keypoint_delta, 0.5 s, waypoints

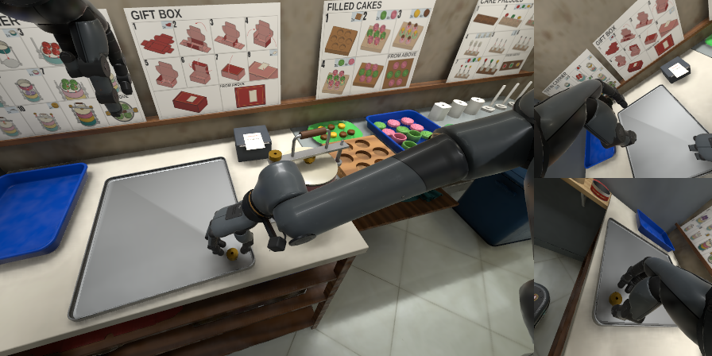R -79 470 265, 0 100 0, -100 0 8, 35, tips 17 21 124, 26 72 125, 6 72 125, -13 41 66. L -212 134 312, 0 100 0, 35 0 -94, 31, tips 17 -14 123, 26 -78 125, 6 -44 75, -13 -40 66. Base. Head -7 43. Camera 512, 0 69 73, 100 0 0

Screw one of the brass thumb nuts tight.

R496520499498499499507501499t500500500i500500500m500500500r500500500 L501500500499500496497499505t499501500i500501500m500500500r500500500 B500500500
